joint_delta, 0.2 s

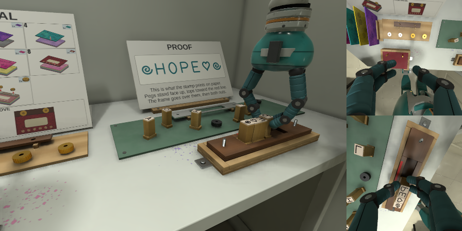R joints 127 96 -121 126 -84 64 27, 385 -331 862, -3 1 -100, -92 -38 2, 15, tips 0 -17 145, 12 13 145, -12 16 147. L joints 116 64 -62 109 -70 103 -15, 436 137 1057, 0 0 -100, 0 -100 0, 34, tips 0 26 145, 12 -25 146, -12 -25 146. Torso joints 421. Base. Camera 185 -39 989, 84 -39 -38, -42 -91 0

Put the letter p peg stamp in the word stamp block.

R521481527483537531497509t500495500i500507500m500506500 L500500500499500500499501t500499500i500500500m500500500
